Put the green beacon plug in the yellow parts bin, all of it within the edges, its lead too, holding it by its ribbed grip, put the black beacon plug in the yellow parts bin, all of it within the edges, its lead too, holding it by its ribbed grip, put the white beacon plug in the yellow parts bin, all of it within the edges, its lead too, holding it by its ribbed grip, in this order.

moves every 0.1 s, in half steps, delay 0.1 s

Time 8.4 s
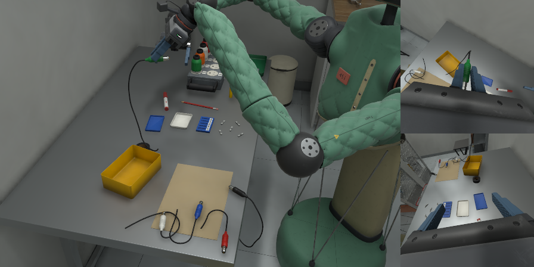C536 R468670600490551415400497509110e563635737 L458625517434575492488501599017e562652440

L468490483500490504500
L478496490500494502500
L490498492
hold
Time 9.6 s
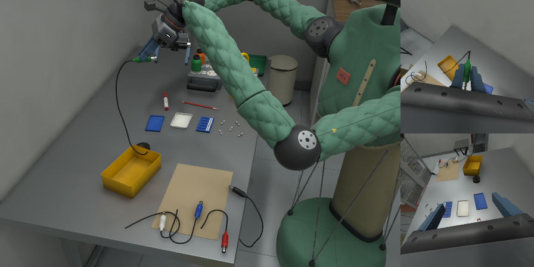C536 R468670600490551415400497509110e563635737 L452625515434574488483500599017e561650442

hold
hold
hold
hold
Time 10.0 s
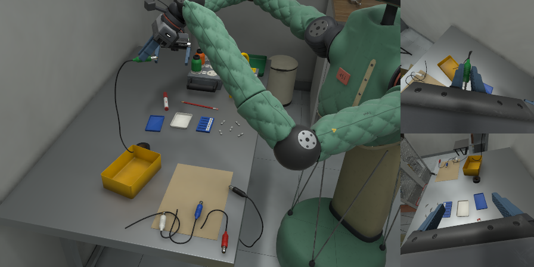C536 R468670600490551415400497509110e563635737 L452625515434574488483500599017e561650442

hold
hold
hold
hold
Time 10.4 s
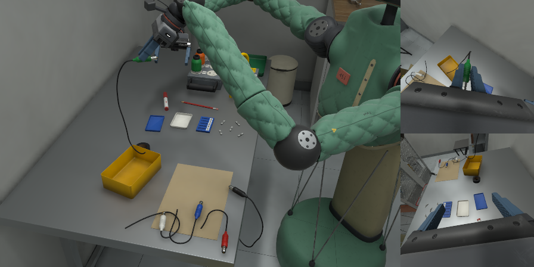C536 R468670600490551415400497509110e563635737 L452625515434574488483500599017e561650442

hold
hold
hold
hold
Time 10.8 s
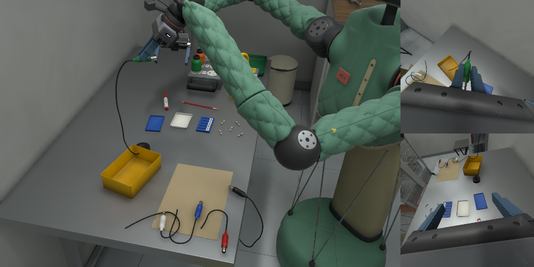C536 R468670600490551415400497509110e563635737 L452625515434574488483500599017e561650442

hold
hold
hold
hold
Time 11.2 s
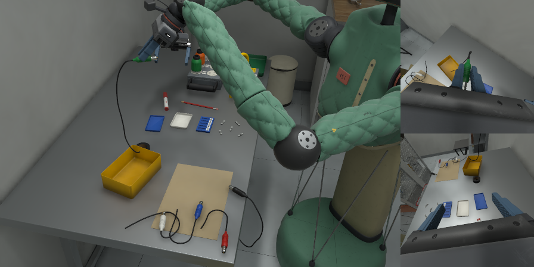C536 R468670600490551415400497509110e563635737 L452625515434574488483500599017e561650442

hold
hold
hold
hold
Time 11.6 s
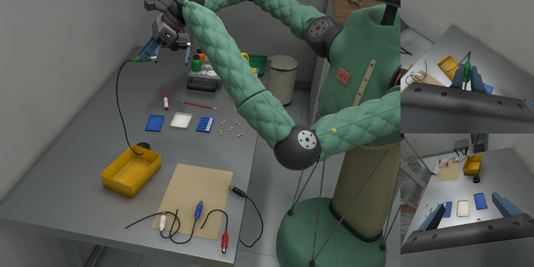C536 R468670600490551415400497509110e563635737 L452625515434574488483500599017e561650442

hold
hold
hold
hold
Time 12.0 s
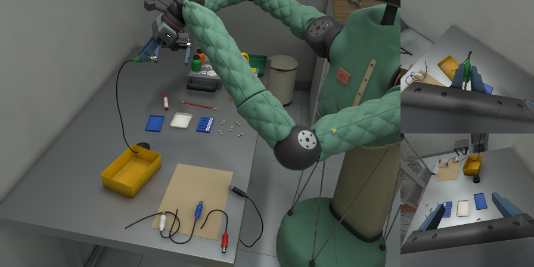C536 R468670600490551415400497509110e563635737 L452625515434574488483500599017e561650442

hold
hold
hold
hold
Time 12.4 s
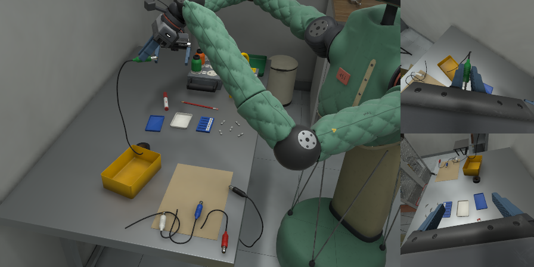C536 R468670600490551415400497509110e563635737 L452625515434574488483500599017e561650442

L500498504500496502500
L498502510500492502500
L498508516500488502500e492490516
L498516516500486504500e494478512
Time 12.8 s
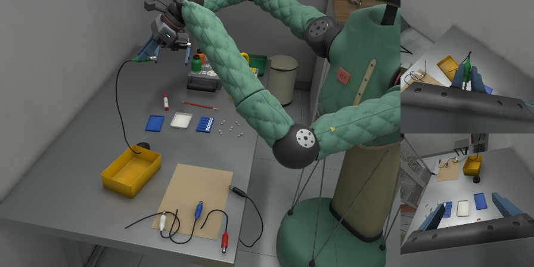C536 R468670600490551415400497509110e563635737 L451626517434573485478500598017e560649444

L500524514500482502500e492484516
L504532512500478498500e492486518
L508546508502476496500e492484516
L510554506504476496500e494482512
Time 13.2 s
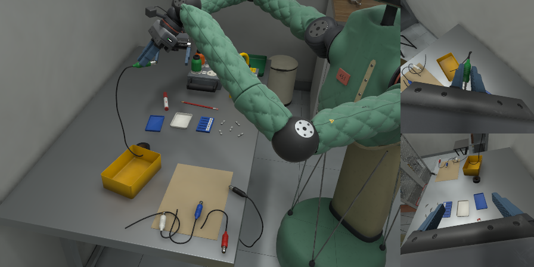C536 R468670600490551415400497509110e563636737 L451634520437574475463500593017e560645445

L516560496504476494500e498488504
L524570488504478490500e500492500
L526572480506482488500e504498492
L524576476508486488500e506526488
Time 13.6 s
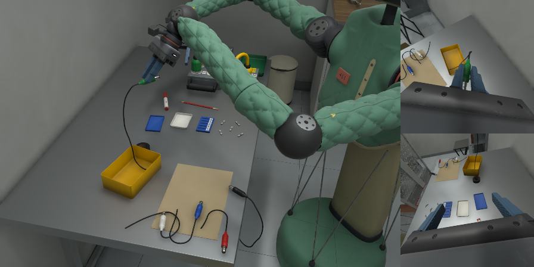C536 R468671601490551415400497509110e563636737 L455650518447578467448500585017e562642442

L520576474508490490500
L518580472506494490500
L512578472504498490500
L506578472506500492500
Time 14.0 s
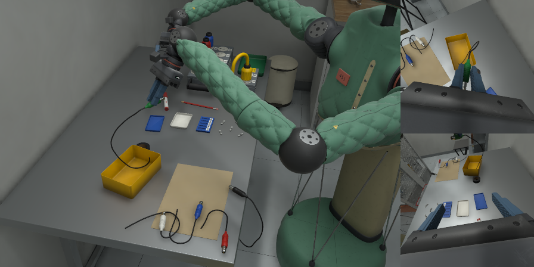C536 R468670600490551415400497509110e563636737 L458668512455584469443500583017e564652437

L500578472506504494500
L496578472504508494500
L490576474502510494500
L484576476502512496500
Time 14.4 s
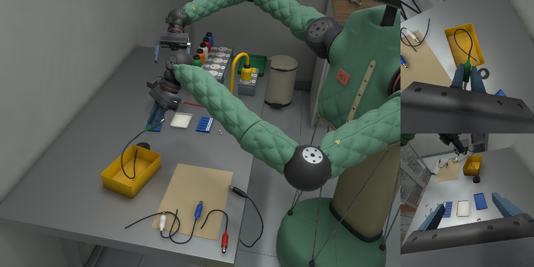C536 R468670600490551415400497509110e563636737 L457686506458587474448501585017e568662433

L480574478502514496500
L480570480502516498500
L478568482502518498500
L478564484502518498500
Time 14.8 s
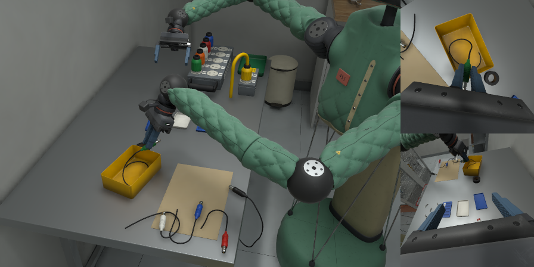C536 R468670600490551415400497509110e563636737 L451702502457588480458501591017e570670431

L476558488502516498500
L478552490502516498500
L482542492502514498500
L486534492500512500500
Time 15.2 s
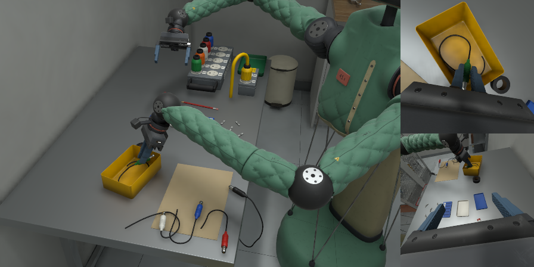C536 R468670600490551415400497509110e563636737 L446714500457589486469500595017e571675431

L490524496500510500500
L494516498500506500500
L498510500500504500500
L498506500500504500500
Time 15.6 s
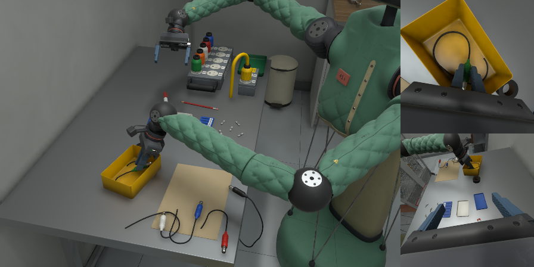C536 R468670600490551415400497509110e563636737 L444719499457589488474500597017e571677432

L500500498
hold
hold
hold
L502496500500500500513
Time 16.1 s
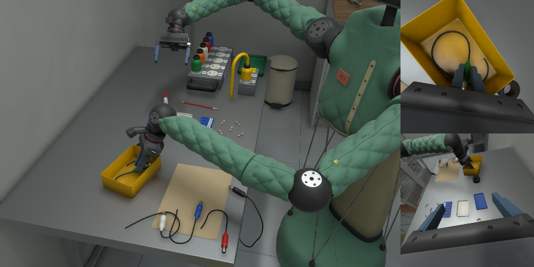C536 R468670600490551415400497509110e563636737 L444720499457589489475500597017e571678432

hold
hold
hold
L504492498
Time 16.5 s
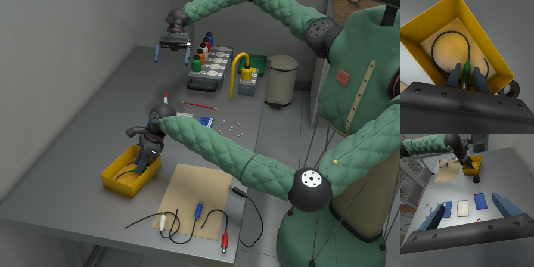C536 R468670600490551415400497509110e563636737 L444720499457590489475500597030e571678432

L504474498
L502454500
L502438500
L504436500
